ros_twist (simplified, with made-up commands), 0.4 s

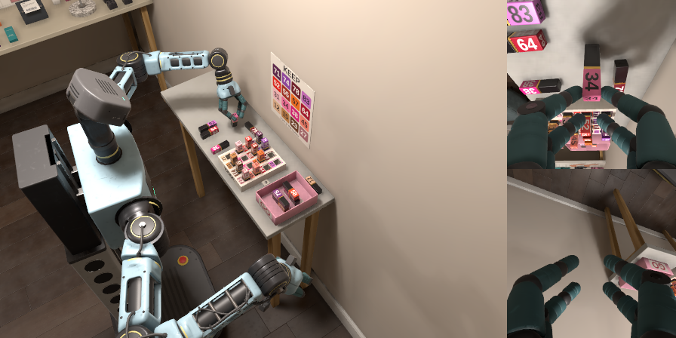R 373 -432 186, 41 22 -88, -48 88 0, 27, tips 19 -22 131, 19 21 131, -19 21 131, -19 -21 131. L 508 277 87, 4 -45 -89, 100 8 1, 18, tips 19 17 131, 19 -17 131, -19 -15 130, -19 14 130. Base. Camera 123 -836 1228, 23 58 -78, 91 -42 -4

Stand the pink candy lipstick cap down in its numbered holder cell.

right_twist: {linear: {x: 0.000, y: 0.000, z: 0.000}, angular: {x: 0.00, y: 0.00, z: 0.00}}
right_gripper: {position: 0.027}
right_thumb: {thumb_x: 0.000, thumb_y: 0.000, thumb_z: 0.000}
right_index: {index_x: 0.000, index_y: 0.000, index_z: 0.000}
right_middle: {middle_x: 0.000, middle_y: 0.000, middle_z: 0.000}
right_ring: {ring_x: 0.000, ring_y: 0.000, ring_z: 0.000}
left_twist: {linear: {x: -0.030, y: -0.137, z: 0.144}, angular: {x: -0.07, y: 0.00, z: 0.03}}
left_gripper: {position: 0.015}
left_thumb: {thumb_x: 0.000, thumb_y: 0.000, thumb_z: 0.000}
left_index: {index_x: 0.000, index_y: 0.000, index_z: 0.000}
left_middle: {middle_x: 0.000, middle_y: 0.000, middle_z: 0.000}
left_ring: {ring_x: 0.000, ring_y: 0.000, ring_z: 0.000}
cmd_vel: {linear: {x: 0.000, y: 0.000}, angular: {z: 0.000}}
